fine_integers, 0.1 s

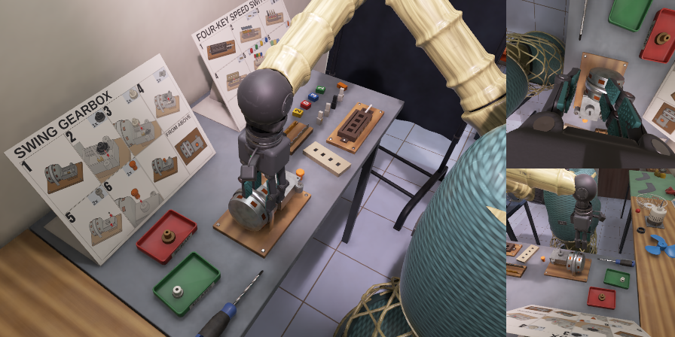R 476 211 165, 0 -1 -100, 100 -5 0, 46. Camera 190 639 761, 41 -56 -72, -81 -59 0
47568,21057,16467,22719,21619,-155,4593

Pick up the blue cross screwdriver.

46272,26750,15438,22565,21794,-137,4861
